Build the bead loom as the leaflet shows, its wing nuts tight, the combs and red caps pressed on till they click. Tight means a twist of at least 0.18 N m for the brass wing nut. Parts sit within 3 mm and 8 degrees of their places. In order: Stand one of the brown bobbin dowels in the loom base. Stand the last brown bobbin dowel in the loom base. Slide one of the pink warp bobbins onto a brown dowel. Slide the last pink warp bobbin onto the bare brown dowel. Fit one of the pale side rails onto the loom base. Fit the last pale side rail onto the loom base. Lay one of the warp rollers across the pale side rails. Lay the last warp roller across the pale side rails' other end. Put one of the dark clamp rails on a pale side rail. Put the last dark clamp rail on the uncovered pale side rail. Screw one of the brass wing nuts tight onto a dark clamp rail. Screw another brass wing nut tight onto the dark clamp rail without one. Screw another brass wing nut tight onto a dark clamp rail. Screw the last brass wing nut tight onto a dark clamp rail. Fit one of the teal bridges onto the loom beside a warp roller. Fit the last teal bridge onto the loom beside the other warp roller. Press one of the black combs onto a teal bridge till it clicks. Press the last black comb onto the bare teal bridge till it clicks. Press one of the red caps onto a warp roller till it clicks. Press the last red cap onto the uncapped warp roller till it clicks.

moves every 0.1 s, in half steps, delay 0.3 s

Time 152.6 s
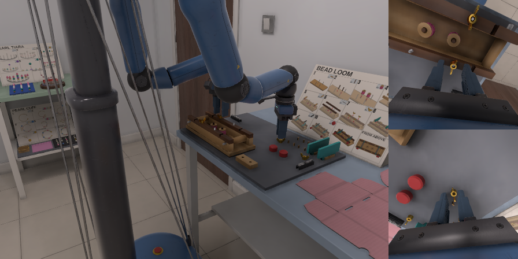C523 R581617511500600500506500600022e526551454 L525603539500600500428500570038e449560520

L499500498500392500500
L500500500500394500500
L500498500500392500500
L500498500500392500500
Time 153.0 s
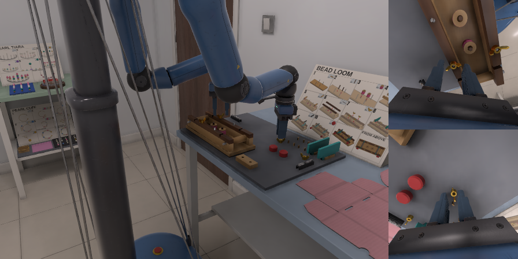C523 R581617511500600500506500600022e526551454 L525604538500600500401500484038e449560520

L500500500500392500462
L500500500500392500500
L500500500500400500500
L499498498500438500500
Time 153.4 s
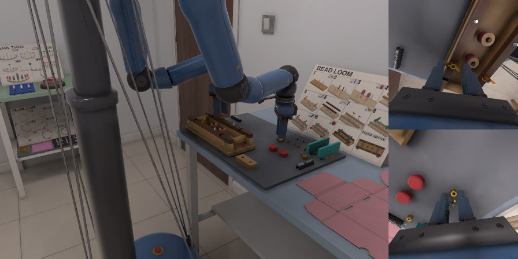C523 R581617511500600500506500600022e526551454 L525603539500600500445500417038e449560520

hold
L500500500
L500500500500500500500
hold
